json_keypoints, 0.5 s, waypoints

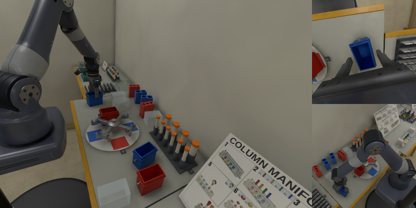R 359 336 882, 0 0 -100, -17 99 0, 75. Base. Camera 195 -583 1363, 50 70 -50, 85 -50 15
{"arm": {"points": [358.2, 335.6, 1002.4, 366.4, 288.9, 882.4, 350.6, 382.7, 882.5]}, "base": [0.0, 0.0, 0.000]}

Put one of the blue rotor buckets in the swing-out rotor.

{"arm": {"points": [357.8, 335.4, 988.6, 366.0, 288.8, 868.5, 350.2, 382.6, 868.7]}, "base": [0.4, 0.7, 0.000]}
